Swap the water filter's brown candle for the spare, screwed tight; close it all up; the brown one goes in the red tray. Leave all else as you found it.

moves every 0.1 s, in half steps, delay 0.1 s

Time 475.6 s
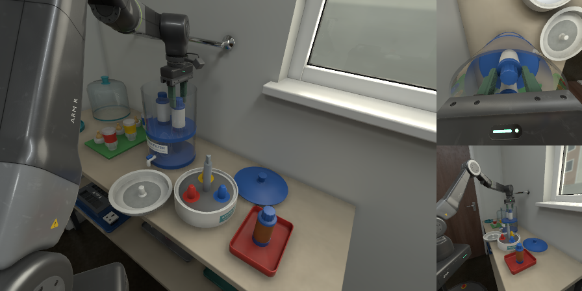C533 R467577433500600500452500413047e446487348

R499500498500480500500
R499500498500444500500
R499498498500416500500
R499498498500402500500
R500498497500396500500
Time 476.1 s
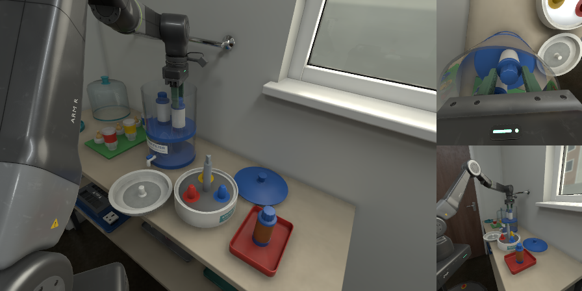C533 R467577433500600500505500400047e446487348

R500498497500394500500
R500498497502394499500
R499498498502394499500
R499498498500394500500
R500498497500394500500
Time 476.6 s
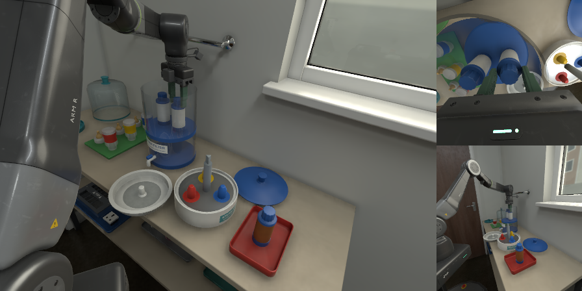C533 R467577433500600500587500450047e446487348

R500498497500394500500
R500498497499392498500
R499498498499392498500
R499498498500394500500
R500498497500394500500
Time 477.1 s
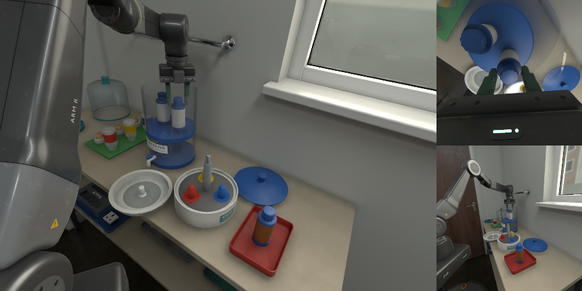C533 R467577433500600500588500547047e446487348

R500498497500394500500
R499498498500394500500
R499498498500394500500
R500498497500402500500
R500498497500414500500
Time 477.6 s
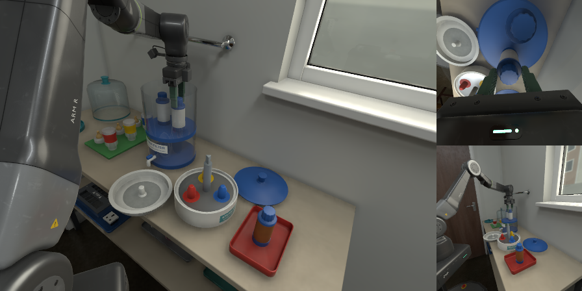C533 R467577433500600500511500599047e446487348

R500498497500438500500
R499498498502472499500
hold
R500498497500500500500
hold
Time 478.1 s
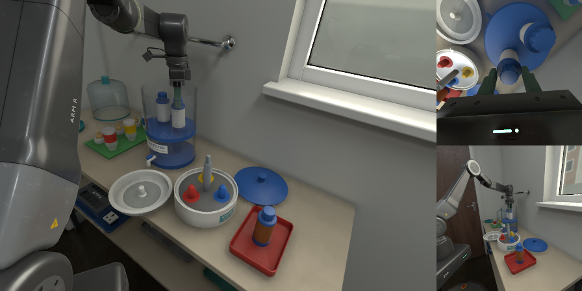C533 R467577433500600500482500598047e446487348

hold
R499498498
R499498498500500500460
R499498498500500500460
R500498497500500500460
R500498497500500500467
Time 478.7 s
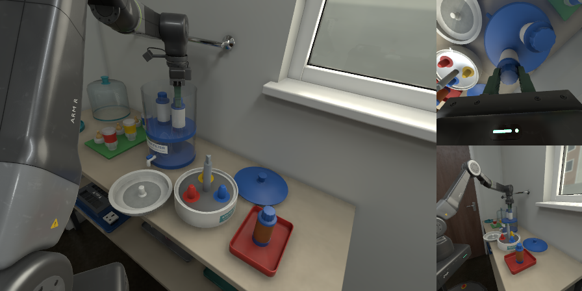C533 R467577433500600500483500598032e446487348

R500498497500506500500
R499498498501538502500
R500500500501572502500
R499500498500594500500
R500500497502602499500
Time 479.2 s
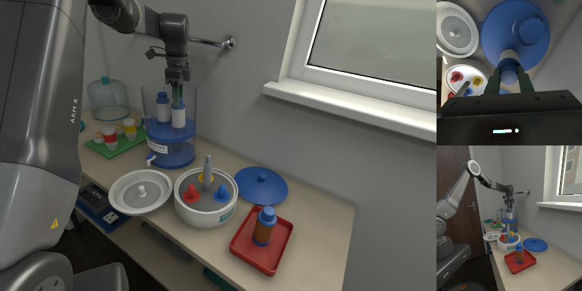C533 R467577433500600500519500598031e446487348

R500500497502606499500
R500500497500606500500
R500500497500606500500
R499500498502606499500
R499500498500606500500
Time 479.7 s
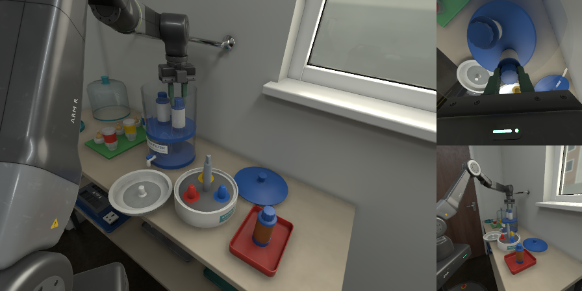C533 R467577433500600500596500528031e446487348

R499500498500606500500
R498500497500606500500
R498500497500606500500
R498500497500606500500
R498500497500606500500
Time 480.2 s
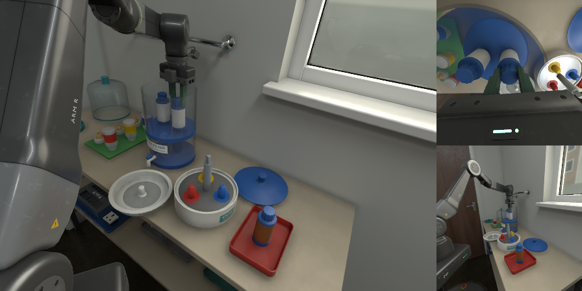C533 R467577433500600500576500435031e446487348

R498500497500608500500
R498500497500608500500
R499500498500606500500
R497500500500604500500
R497500500500592500500
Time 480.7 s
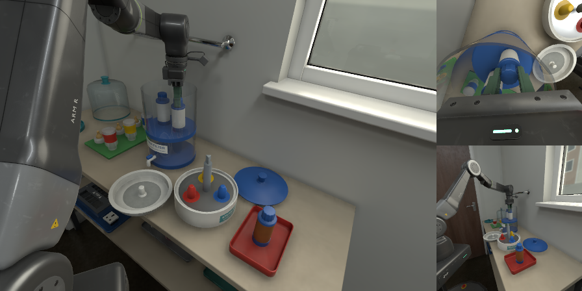C533 R467577433500600500486500401031e446487348

R497500500500576500500
R497500500500546500500
hold
hold
hold
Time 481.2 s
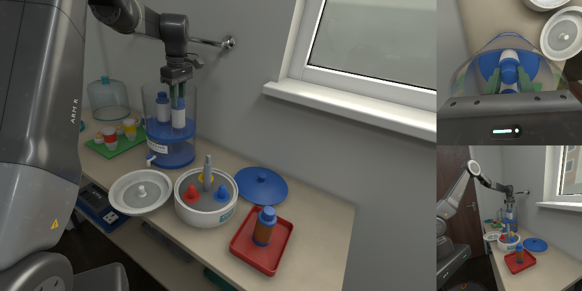C533 R467577433500600500451500413031e446487348

R497500500500498500516
hold
hold
R499498498
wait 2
R500498497500480500500
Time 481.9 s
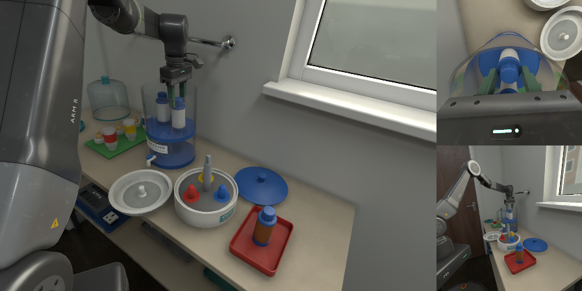C533 R467577433500600500452500412047e446487348

R499498498500444500500
R499498498500416500500
R500498497500402500500
R500500497500396500500
R500498497500394500500
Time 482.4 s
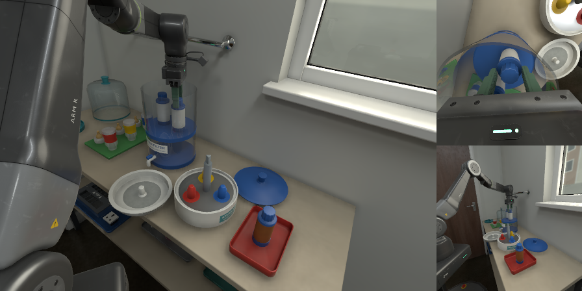C533 R467577433500600500515500401047e446487348

R499498498500394500500
R499498498500394500500
R500500497500394500500
R500498497500394500500
R500498497500394500500
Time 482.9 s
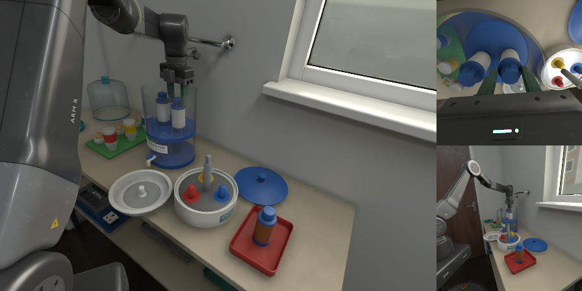C533 R467577433500600500591500460047e446487348

R499498498500394500500
R499498498500394500500
R500498497500394500500
R500498497500394500500
R500498497500394500500
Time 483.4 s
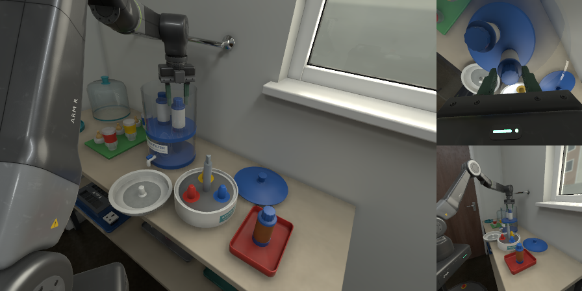C533 R467577433500600500589500547047e446487348

R499498498502394499500
R499500498502394499500
R500498497500400500500
R500498497500414500500
R500498497500440500500
